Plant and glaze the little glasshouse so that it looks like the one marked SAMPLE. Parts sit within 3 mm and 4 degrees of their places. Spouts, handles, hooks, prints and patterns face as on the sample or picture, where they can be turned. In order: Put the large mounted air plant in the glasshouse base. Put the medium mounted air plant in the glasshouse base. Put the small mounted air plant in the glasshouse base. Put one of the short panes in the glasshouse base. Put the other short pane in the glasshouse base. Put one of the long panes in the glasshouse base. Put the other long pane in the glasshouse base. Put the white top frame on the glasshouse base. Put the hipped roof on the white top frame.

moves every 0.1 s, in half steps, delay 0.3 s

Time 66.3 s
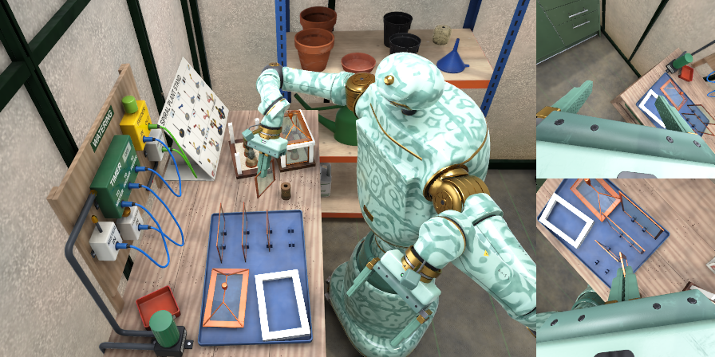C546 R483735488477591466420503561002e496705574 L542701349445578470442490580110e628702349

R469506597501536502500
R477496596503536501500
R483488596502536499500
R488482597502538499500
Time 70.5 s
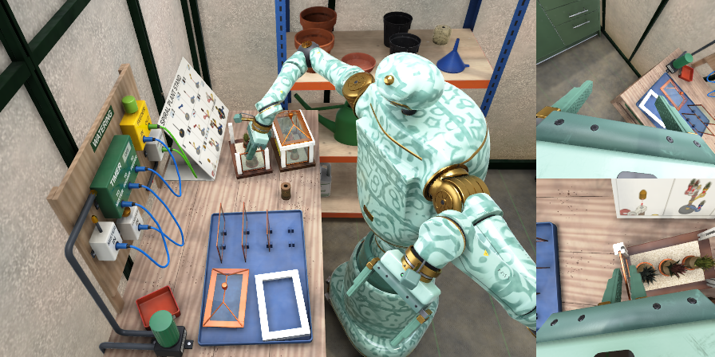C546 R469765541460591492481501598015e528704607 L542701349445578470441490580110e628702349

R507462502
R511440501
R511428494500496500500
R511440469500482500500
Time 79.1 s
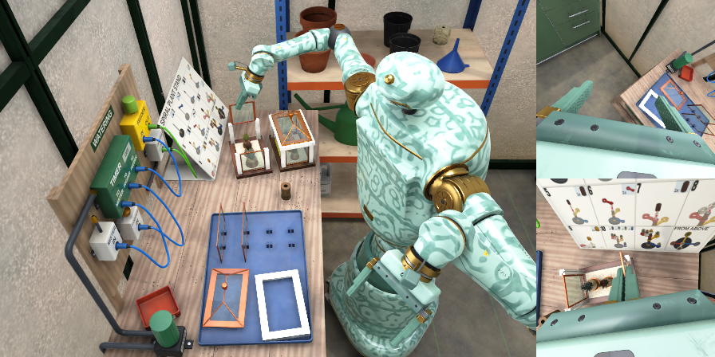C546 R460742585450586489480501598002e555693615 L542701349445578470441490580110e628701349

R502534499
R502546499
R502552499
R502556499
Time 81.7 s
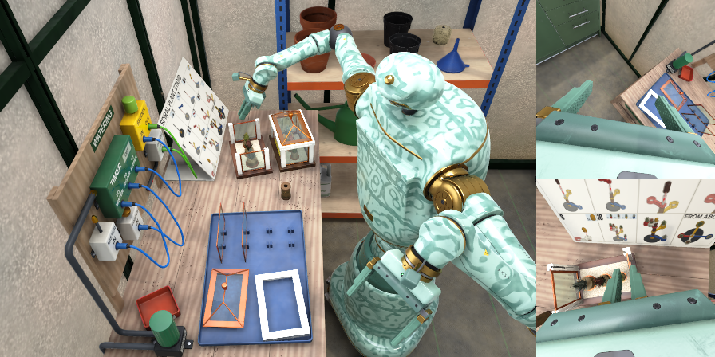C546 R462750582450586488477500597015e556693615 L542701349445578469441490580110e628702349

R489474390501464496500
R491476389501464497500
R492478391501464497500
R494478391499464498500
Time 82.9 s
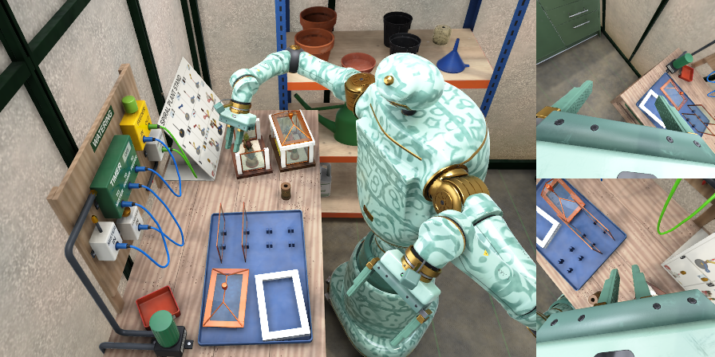C546 R460735514475588460416502554023e514702597 L542701349445578469441490580110e628701349

R514494388490466503500
R518498389490466501500
R521502390488468502500
R518514400488472502500
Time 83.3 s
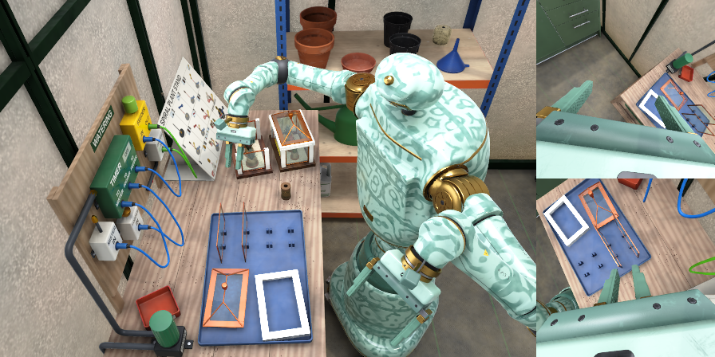C546 R463732491485585450405502531023e501704583 L542701349445578469441490580110e628701349

R517528410490474501500
R515544430492480501500
R508560455494488500500
R503570478496494499500
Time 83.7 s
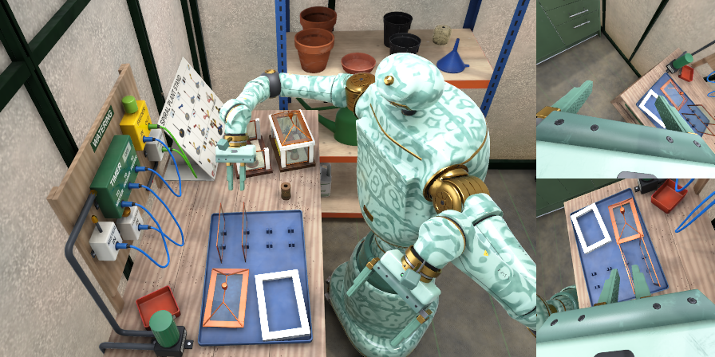C546 R467734468497581442400503509023e493707567 L542701349445578469441490580110e628701349

R502572493
R502562499
R502548499
R502532499
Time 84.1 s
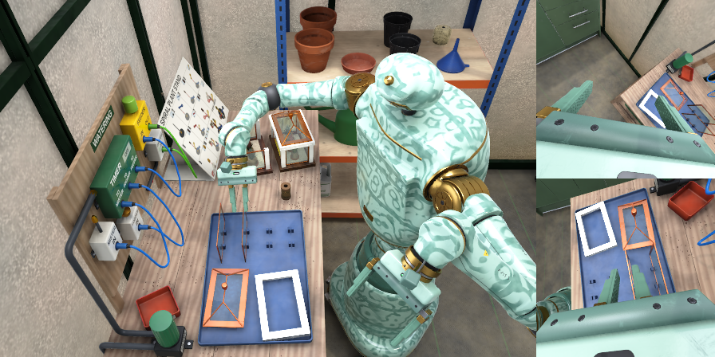C546 R468747460503579439400503500023e492715559 L542701349445578470441490580110e628702349

hold
hold
hold
R499512496
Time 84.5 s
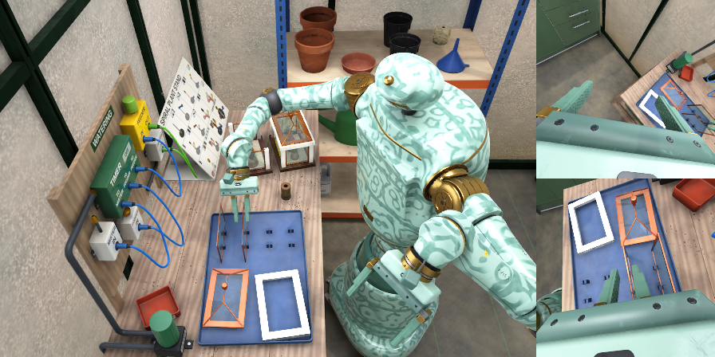C546 R468756459503579439400503500023e493720559 L542701349445578470441490580110e628702349

R498528492501500502500
R501538489
R503538489
R501532491
R500526494
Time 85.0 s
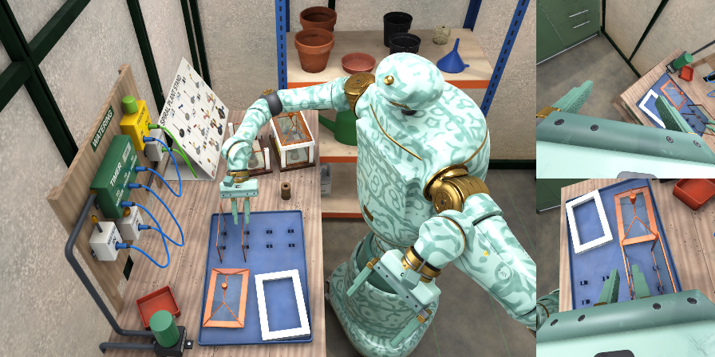C546 R468759459502579439400503500023e493721559 L542701349445578470441490580110e628702349

R501514496
R501504497
hold
R502500499500498500477
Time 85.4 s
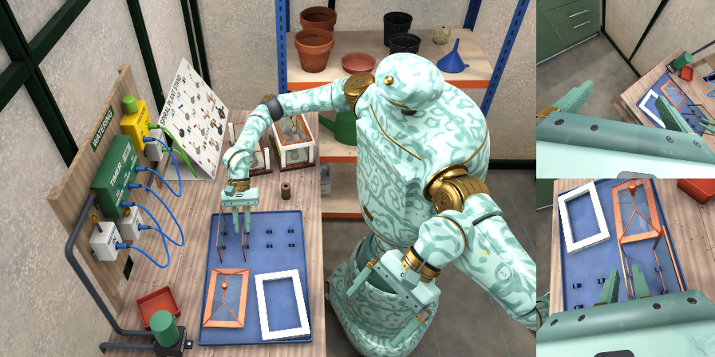C546 R468766456502580439400502500023e494725557 L542701349445578470441490580110e628702349

hold
R501498502
R501498502
hold
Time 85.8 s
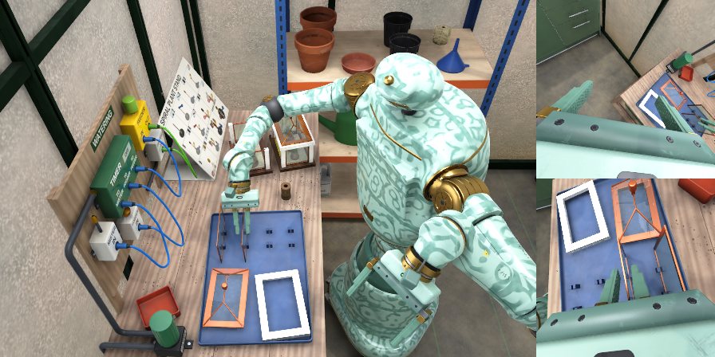C546 R468767456502579439400502500006e494725556 L542701349445578470441490580110e628702349

hold
R500480500
R500456500
R498430501
R499416503
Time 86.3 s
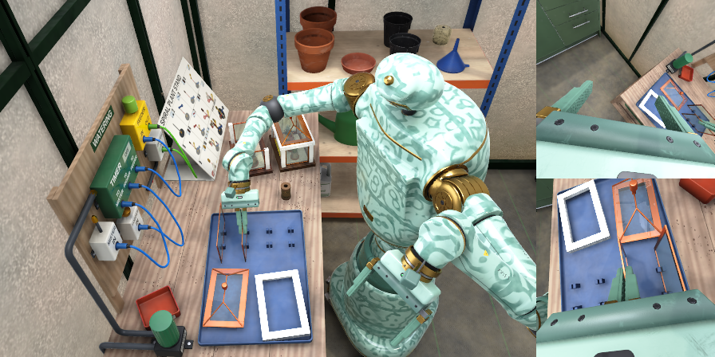C546 R468767456502580439400503499002e494725556 L542701349445578470441490580110e628702349

R500406506
R502404514
R505410534500498500500
R507420559500496500500
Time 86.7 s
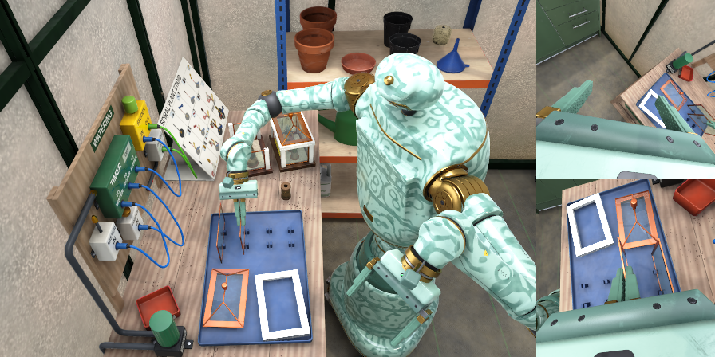C546 R468754456502579439400502499002e492719556 L542701349445578470441490580110e628702349

R510440583500496500500
R513456599500494500500
R517472610500494500500
R518484614500494500500
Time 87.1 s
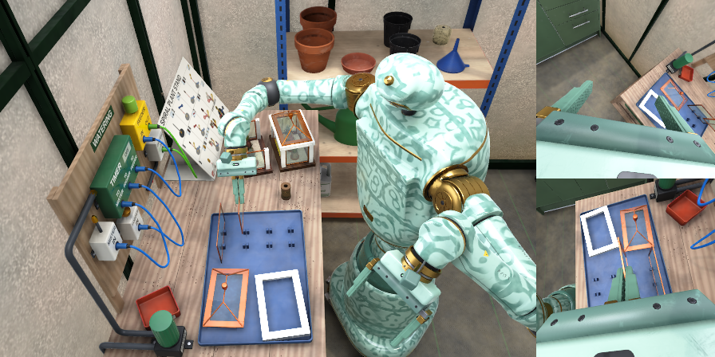C546 R469736463503579439400502498002e492710562 L542701349445578470441490580110e628702349

R519492616502494499500
R518494614502492499500
R521496615
R523500615499494498500
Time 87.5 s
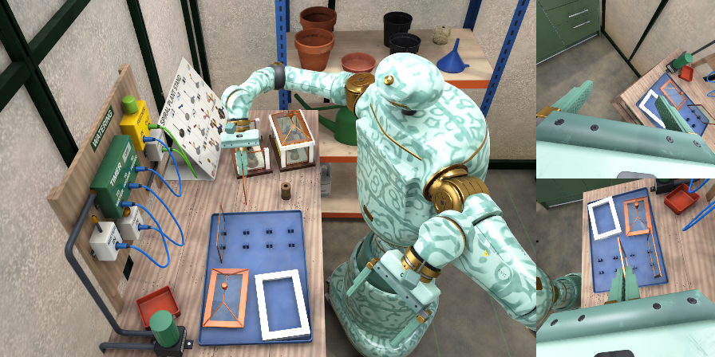C546 R472729485504579439400501495002e500706580 L542701349445578470442490580110e628702349

R525504616500494500500
R525508616500494500500
R523510616500494500500
R520510618502494499500
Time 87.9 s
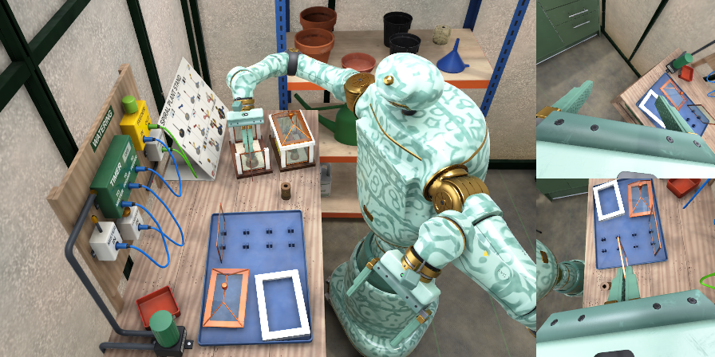C546 R476728509506579440400501491002e514703597 L542701349445578470442490580110e628702349

R518510618503494501500
R517512616503492501500
R515518611500492500500
R511522597500494500500
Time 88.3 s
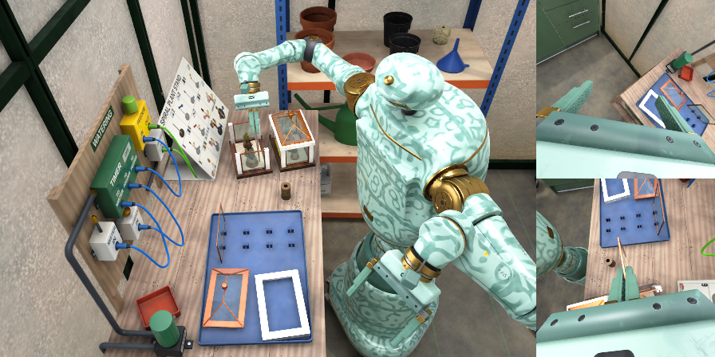C546 R480729533508579440401500486002e532699609 L542701349445578470442490580110e628702349

R507528565503496501500
R504530532
R503522510502498499500
hold
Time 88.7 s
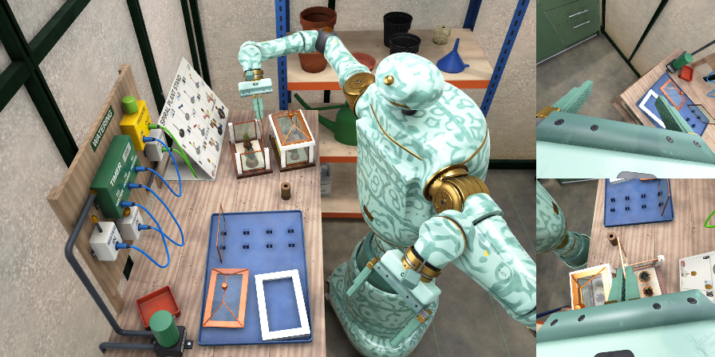C546 R483733555511579440402499482002e544694613 L542701349445578470441490580110e628702349

hold
hold
R500508500
R500516500
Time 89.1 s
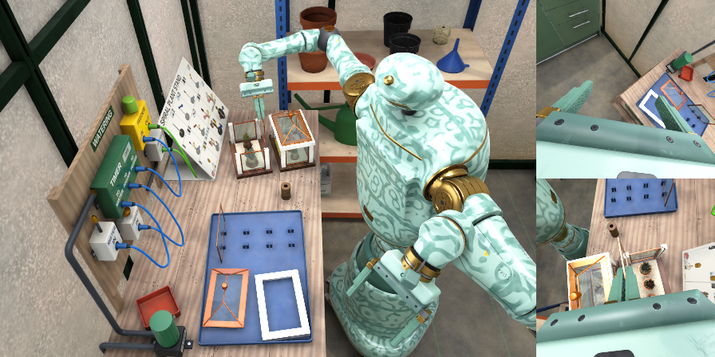C546 R483737559511580441402499480002e546693613 L542701349445578470441490580110e628702349

R500518500e498510501
R502516499
R502514499
R502512499
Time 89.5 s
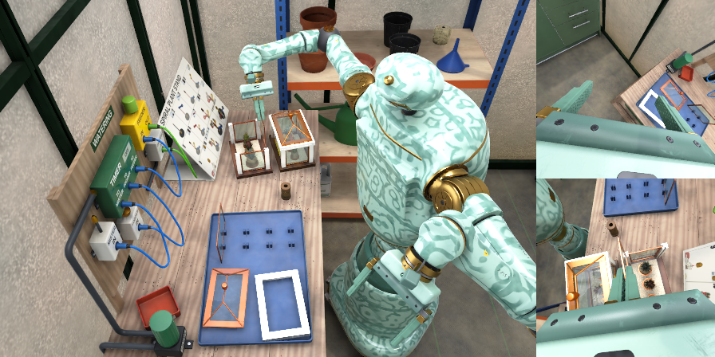C546 R483739559511580441402499480002e546693613 L542701349445578470441490580110e628702349

R500506500
hold
R501500502
hold
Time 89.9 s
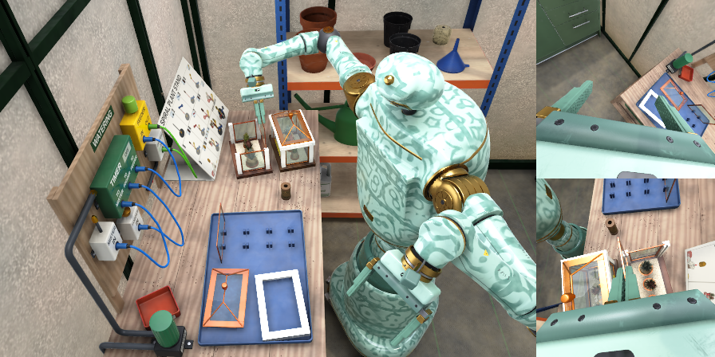C546 R483742559511580441402499480002e545694613 L542701349445578470441490580110e628702349

R500502500
R502514499
R502530499
R500544500
R500554500
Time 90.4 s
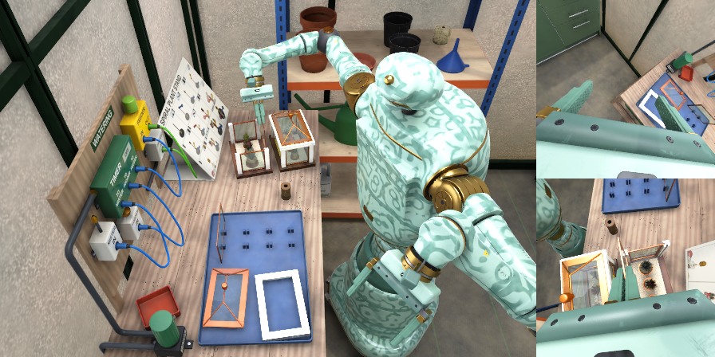C546 R483743559511580441402499480002e545695613 L542701349445578470441490580110e628702349

R501556502
R503556501
R503550501
R503542501
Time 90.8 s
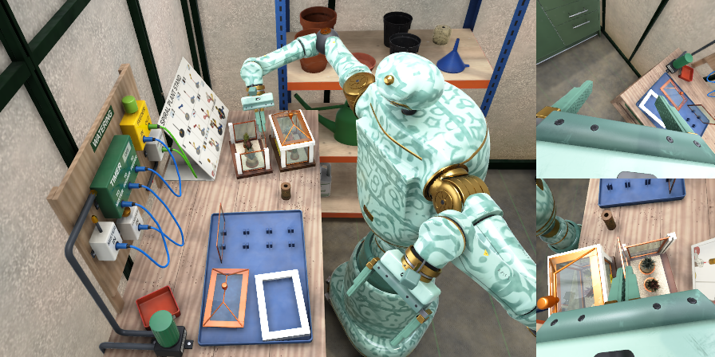C546 R483753559512580441402500480002e544695613 L542701349445578470441490580110e628702349

R501528502
R502518499
R500508500
hold
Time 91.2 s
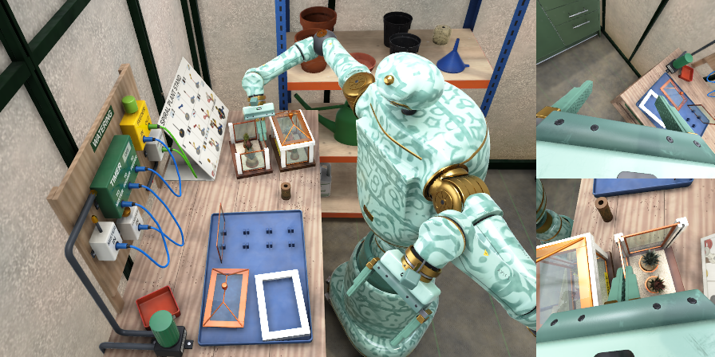C546 R483763559511580441402499480002e542696613 L542701349445578470441490580110e628702349

hold
hold
R500502500500500500513
hold
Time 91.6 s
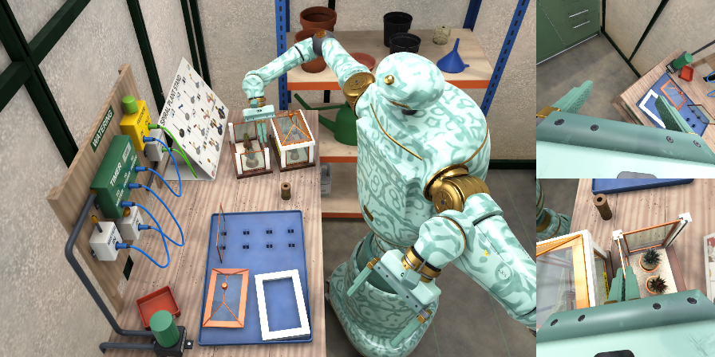C546 R483764559511580441402499480002e542697612 L542701349445578470441490580110e628702349

hold
hold
R501488504
R499472509
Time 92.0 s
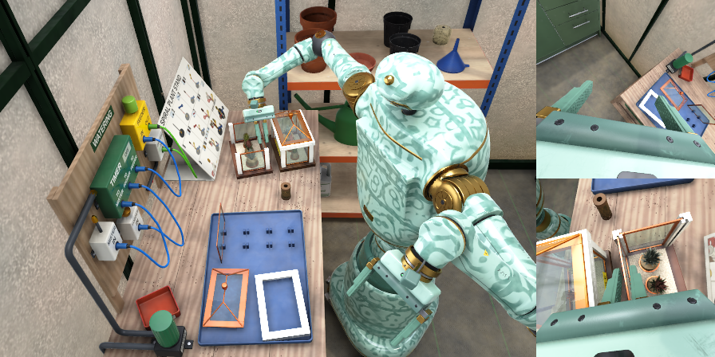C546 R483765559511580441402500480015e541697612 L542701349445578470441490580110e628702349

R497452511
R496436514
R490430495
R474436460500502500500
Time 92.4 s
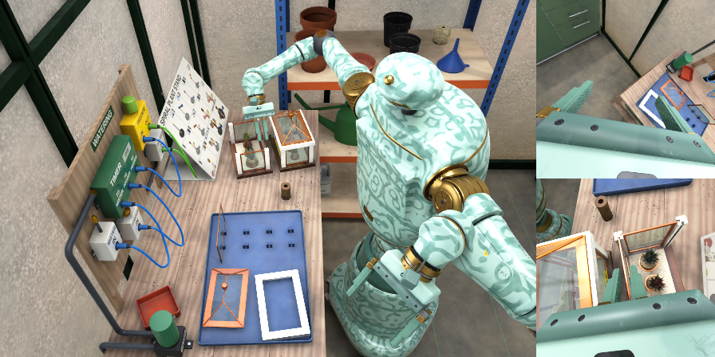C546 R483761560511580441402499480015e542696613 L542701349445578470441490580110e628702349

R464450428500504500508
R458466411
R456474403500504500500
R457476400500504500500
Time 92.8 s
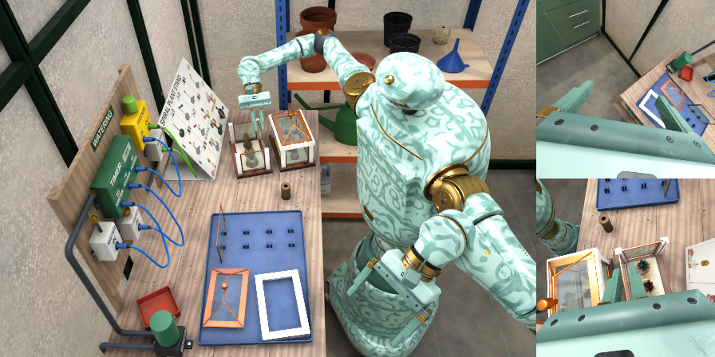C546 R480747556511580441402499481015e542695612 L543701349445578469441490580110e628702349

R461476399500506500500
R464476398502508499500e432514459
R469474399503510501500e432508453
R473472399503510501500
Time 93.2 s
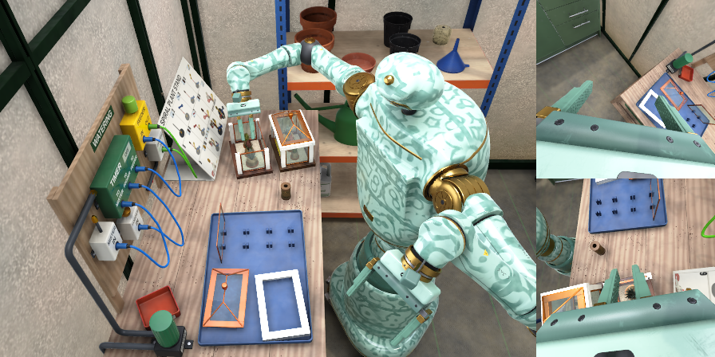C546 R471742536510580441401500484023e529701607 L542701349445578469441490580110e628701349

R477474398503510501500
R477472398503510501500
R479474397503510501500
R478480396502512499500
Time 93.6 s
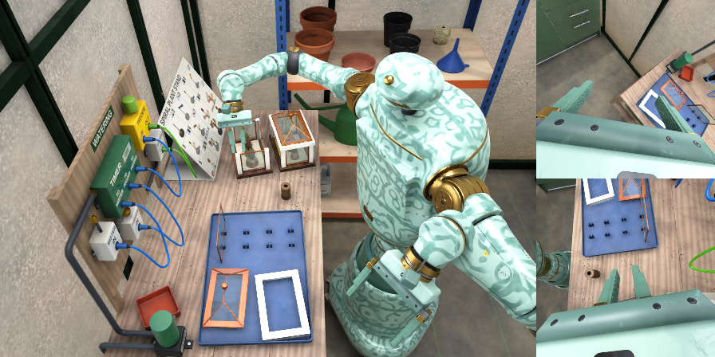C546 R465737514506581442400501491023e514704597 L542701349445578469441490580110e628701349

R476490394498510501500
R472502396496508499500
R469520399492506501500
R467536406487502500500
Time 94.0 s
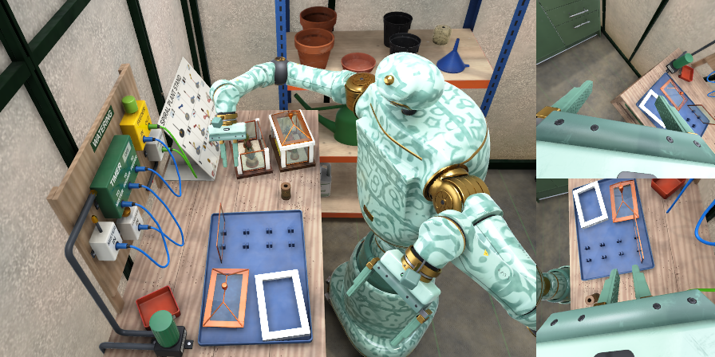C546 R460732492502582443400501498023e501704582 L542701349445578469441490580110e628701349

R468550416485500501500
R470558428485500501500
R478566444487500500500
R486572465
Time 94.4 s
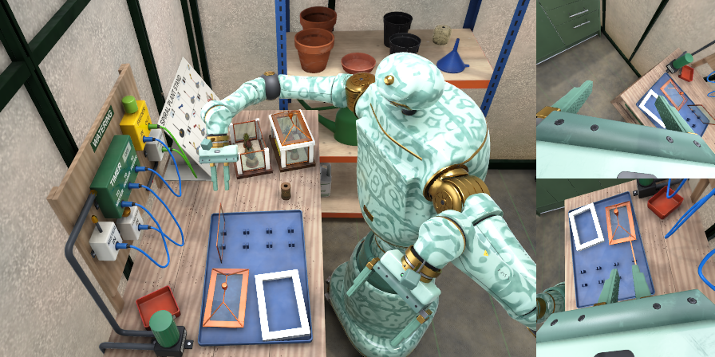C546 R454737471501579438400502501023e493708565 L542701349445578469441490580110e628701349

R494566483496500501500
R498552494
R500532500
R500514500
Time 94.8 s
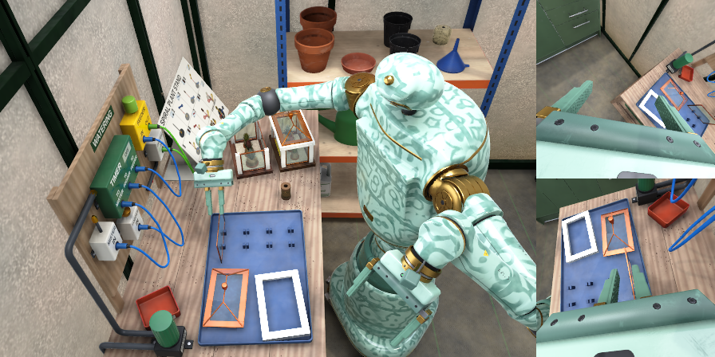C546 R449750460502574433400503500023e491716555 L542701349445578470441490580110e628701349

hold
hold
hold
R501512496500498500500
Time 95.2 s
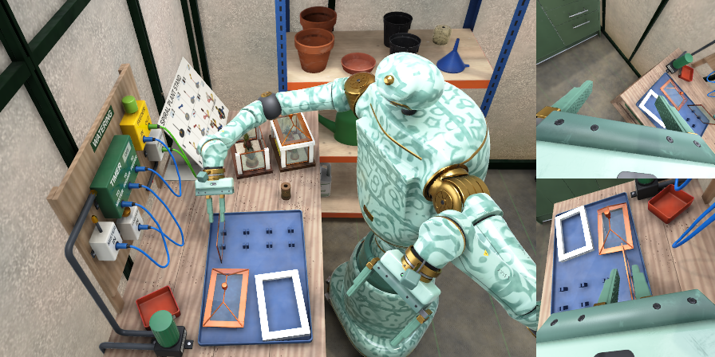C546 R449756460502574433400503501023e492720554 L542701349445578470441490580110e628702349

R503526491
R502536487
R502536487
R503534489
R503526491
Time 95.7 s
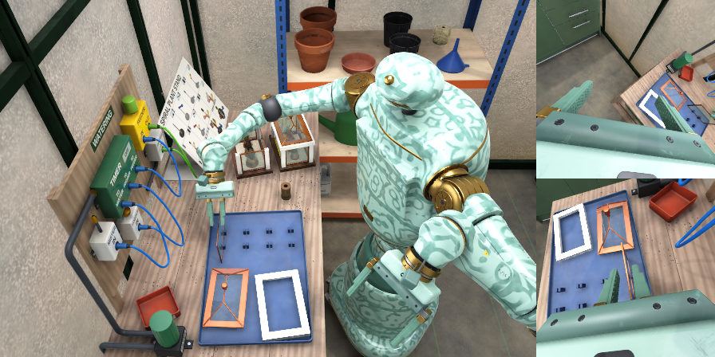C546 R449760458502574433400503500023e492722553 L542701349445578470441490580110e628702349

R501516496
hold
hold
R502498499500500500477
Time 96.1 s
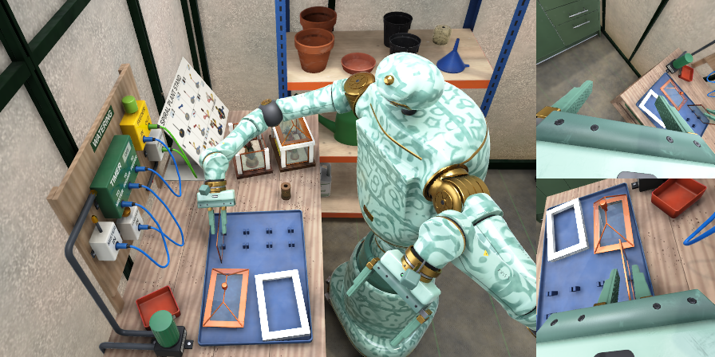C546 R450766456502574433400503500023e492725550 L542701349445578470441490580110e628702349

hold
hold
hold
hold
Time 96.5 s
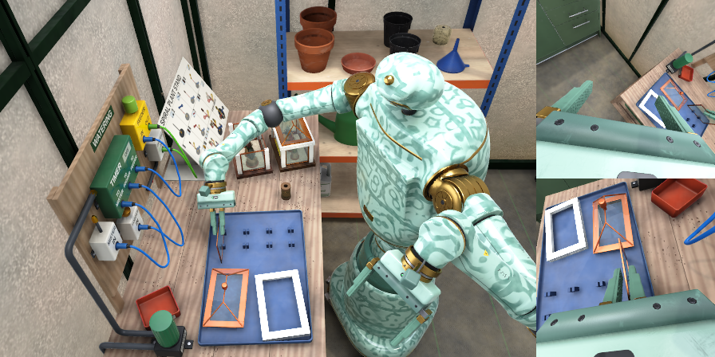C546 R449767456502574433400503500002e492725550 L542701349445578470441490580110e628702349

hold
R501480502
R501460502
R498436501
R499420503
R503410510
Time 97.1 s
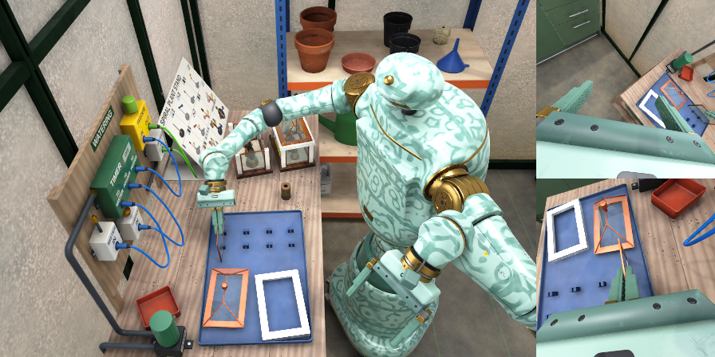C546 R449764456502574433400503500002e492725550 L542701349445578470441490580110e628702349

R509408520
R518416541500498500500
R524428561
R532444580
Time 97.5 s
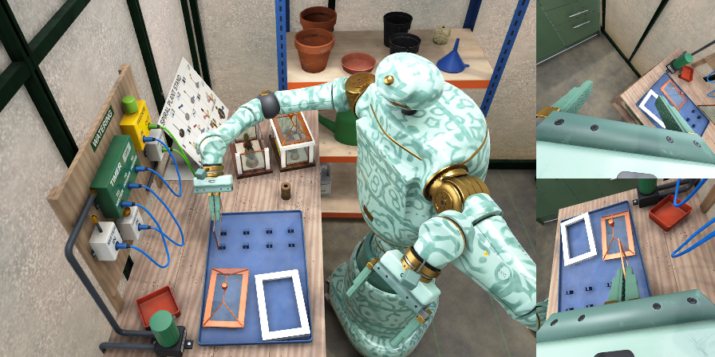C546 R450748457502574433400503500002e490717552 L542701349445578470441490580110e628702349

R538456591500496500500
R539466599
R537476601499496498500
R532484605499496498500
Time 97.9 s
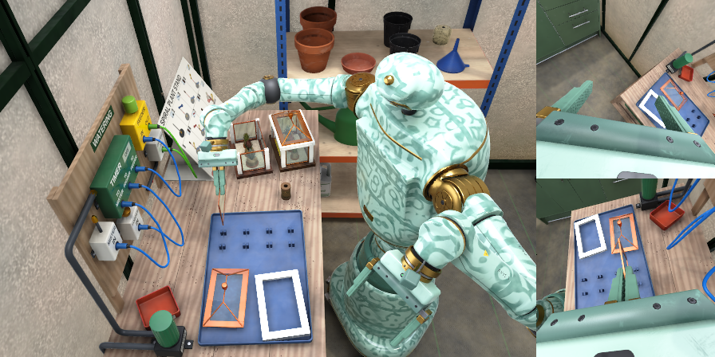C546 R455734471502574433400502499002e492710563 L542701349445578470442490580110e628702349

R525488610500496500500
R515496611500494500500
R505504612500494500500
R497510613500492500500
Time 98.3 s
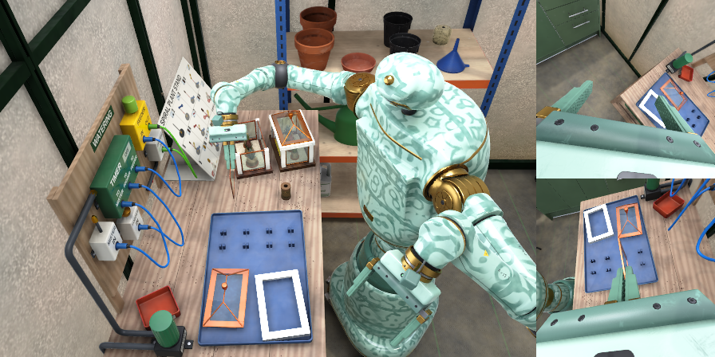C546 R462729492503574433400501497002e501708582 L542701349445578470442490580110e628702349

R493510614500492500500
R491508614500492500500
R489506613503490501500
R486506612503490501500
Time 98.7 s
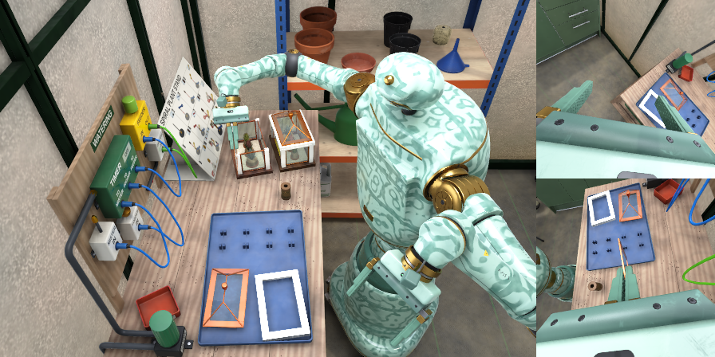C546 R463730515506574433400501492002e513705595 L542701349445578470442490580110e628702349

R486506610500490500500
R486510604500490500500
R488518590503490501500
R493528557
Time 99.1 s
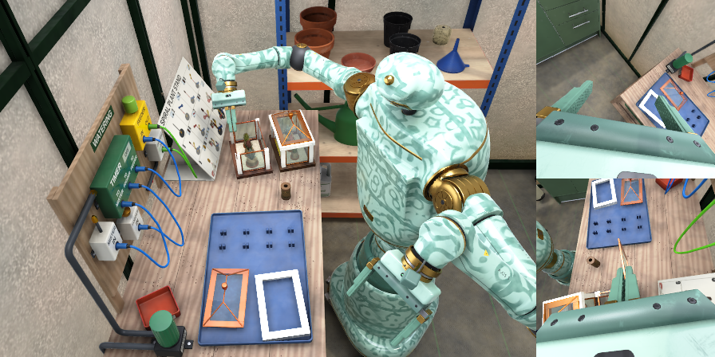C546 R460731538510574433401500486002e520703601 L542701349445578470441490580110e628702349

R497532524
R500522506
hold
hold
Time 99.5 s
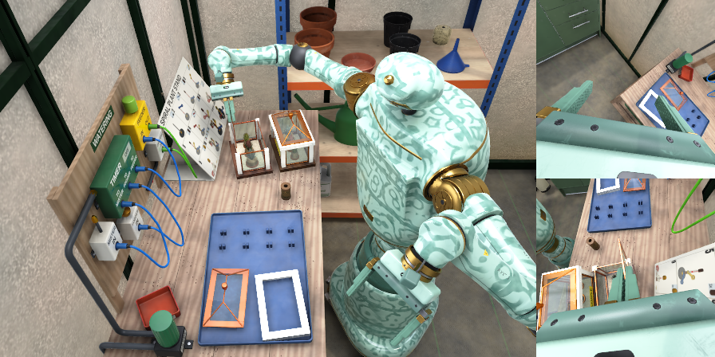C546 R458735553513574434402500480002e521703602 L542701349445578470441490580110e628702349

R500500500
R500502500
R500508500
R502514499
R502516499
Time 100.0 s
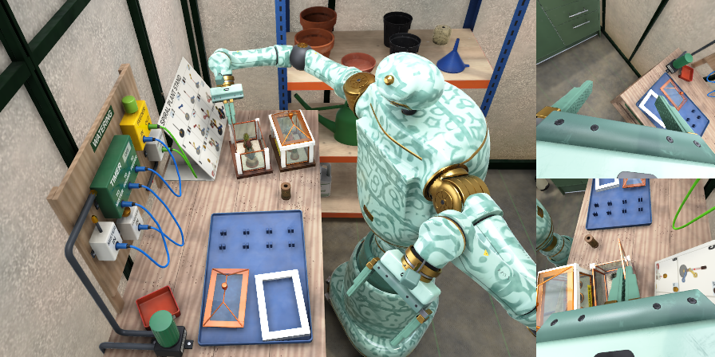C546 R458737554513574434402500480002e521703602 L542701349445578470441490580110e628702349

R500516500
R501516502
R501514502
hold
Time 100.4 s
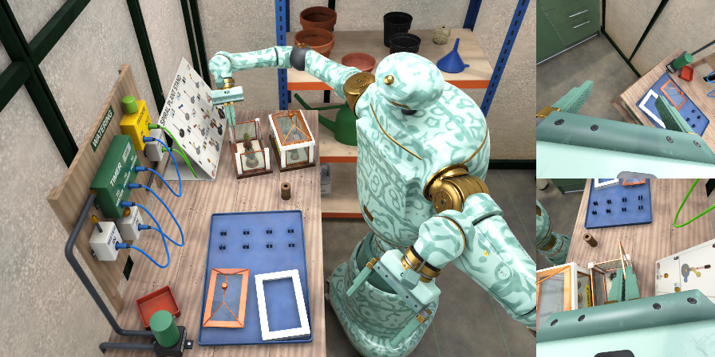C546 R458740554513574434402500480002e521704602 L542701349445578470441490580110e628702349

R502502499
hold
hold
R500514500
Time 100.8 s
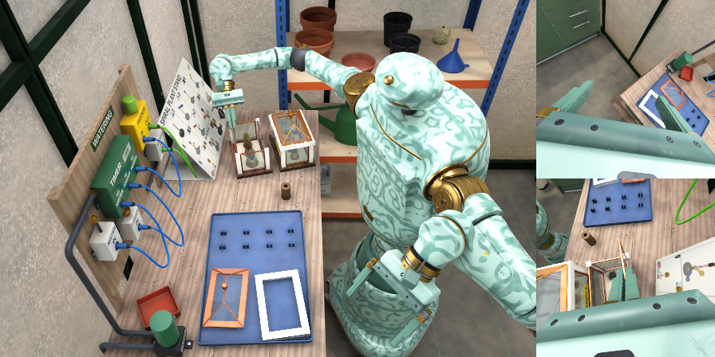C546 R458742554513574434402500480002e521704602 L542701349445578470441490580110e628702349

R500534500
R502548499
R501552502
R501554502
R503556501
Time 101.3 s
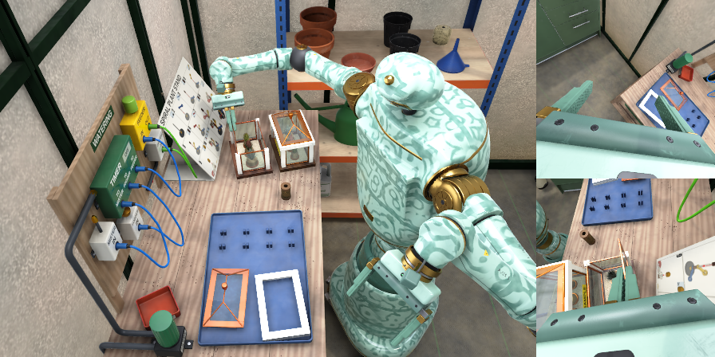C546 R458746554513574434402500480002e521705602 L542701349445578470441490580110e628702349

R502550499
R502542499
R502528499
R501518502
